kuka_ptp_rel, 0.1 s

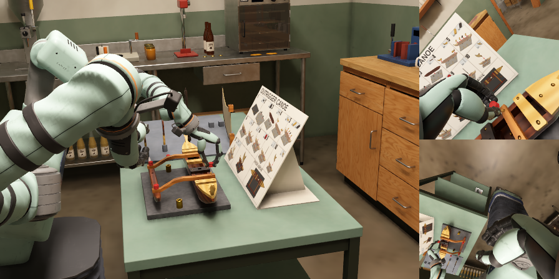R joints 99 130 -57 96 -67 132 -93, 339 -386 381, 34 93 -15, -28 -5 -96, 20, tips 13 23 105, 20 56 106, 5 56 105. L joints 109 65 -79 120 93 -93 113, 541 113 126, 1 -3 -100, -100 -1 0, 7, tips 13 -30 105, 20 -50 105, 5 -49 105. Torso joints 134. Base. Camera 318 -1127 626, 17 93 -32, 98 -19 -5

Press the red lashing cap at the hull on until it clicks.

R: PTP_REL {A1 -0.02, A2 -0.01, A3 -0.04, A4 -0.05, A5 -0.03, A6 0.03, A7 -0.08}
L: PTP_REL {A1 -0.61, A2 -0.14, A3 -0.12, A4 0.08, A5 -0.82, A6 0.44, A7 0.19}
L: GRIP(0.0)
